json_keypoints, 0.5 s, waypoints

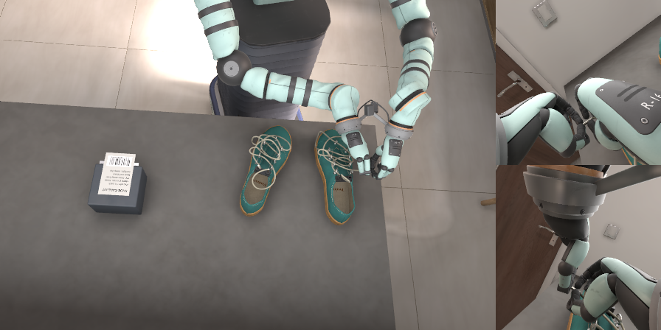R 638 82 96, 60 27 -76, 80 -29 53, 0, tips 15 31 90, 16 46 92, 6 37 62. L 639 97 98, 6 -22 -97, -97 21 -11, 0, tips 15 -32 91, 16 -43 92, 6 -36 57. Base. Camera 917 -356 1014, -36 14 -92, 23 97 6
{"right": {"points": [566.7, 50.2, 187.1, 630.1, 85.2, 90.9, 646.1, 79.5, 101.4], "thumb": [14.7, 30.7, 90.5], "index": [15.7, 46.2, 91.8], "middle": [5.7, 36.6, 61.8]}, "left": {"points": [631.8, 124.1, 214.8, 628.9, 99.6, 96.9, 648.4, 95.3, 99.0], "thumb": [14.7, -31.5, 90.8], "index": [15.9, -43.1, 92.2], "middle": [5.8, -36.4, 56.6]}, "base": [0.0, 0.0, 0.000]}

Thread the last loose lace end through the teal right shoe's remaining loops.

{"right": {"points": [566.9, 50.3, 187.1, 630.3, 85.3, 90.9, 646.3, 79.6, 101.5], "thumb": [15.6, 36.2, 87.0], "index": [16.7, 41.0, 88.3], "middle": [5.7, 36.6, 59.3]}, "left": {"points": [631.6, 124.5, 214.6, 628.7, 99.9, 96.7, 648.1, 95.7, 98.8], "thumb": [15.6, -35.0, 89.5], "index": [16.0, -39.7, 90.5], "middle": [5.8, -36.9, 56.3]}, "base": [0.1, -0.2, 0.001]}
